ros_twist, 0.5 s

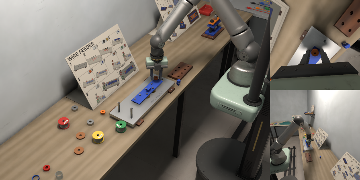R 438 224 63, 0 0 -100, -76 -65 0, 35. Base. Camera -333 1532 1201, 44 -64 -63, -82 -57 0

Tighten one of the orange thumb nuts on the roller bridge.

twist: {linear: {x: -0.001, y: 0.000, z: 0.000}, angular: {x: 0.00, y: 0.00, z: 2.09}}
gripper: {position: 0.035}
cmd_vel: {linear: {x: 0.000, y: 0.000}, angular: {z: 0.000}}
